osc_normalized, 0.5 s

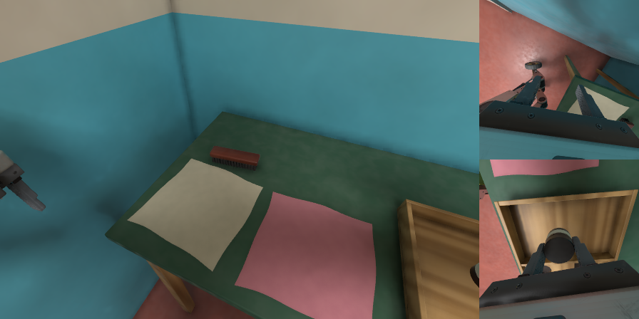R 241 -407 123, 1 0 -100, 97 -26 1, 51. L 301 369 157, 0 0 -100, 97 -26 0, 69. Base. Camera 122 0 477, 72 0 -69, 1 -100 0

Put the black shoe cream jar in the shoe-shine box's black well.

[-0.523, -0.489, -0.013, 0.000, 0.000, 0.000, 0.24, 0.000, 0.000, 0.000, 0.000, 0.000, 0.000, -0.26, 0.000, 0.000, 0.000]
